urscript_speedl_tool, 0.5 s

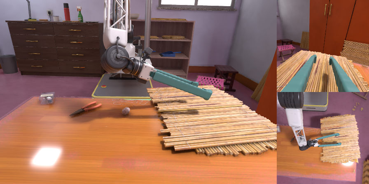R 285 282 725, 90 36 23, 24 0 -97, 80. Camera 830, 1 38 92, 100 -2 0

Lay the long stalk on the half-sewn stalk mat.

speedl(in_tool([0.028, -0.001, -0.029, -0.01, -0.10, -0.01]), a=5)
rq_move(148)
